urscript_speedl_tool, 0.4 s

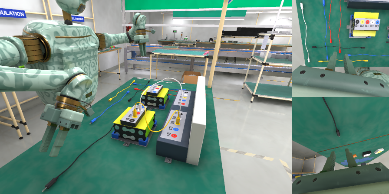R -267 316 333, -26 77 -58, 92 0 -40, 32. L -14 161 1078, 13 99 -8, -52 0 -86, 23. Base. Camera 431, 1 41 91, 100 -1 0

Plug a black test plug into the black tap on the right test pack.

speedl(in_tool([0.026, 0.011, 0.089, 0.00, -0.41, 0.00]), a=5) # right
rq_move(182) # right
speedl(in_tool([-0.060, -0.041, 0.036, 0.00, -0.01, -0.02]), a=5) # left
rq_move(203) # left
set_base([0.000, 0.000, 0.000])
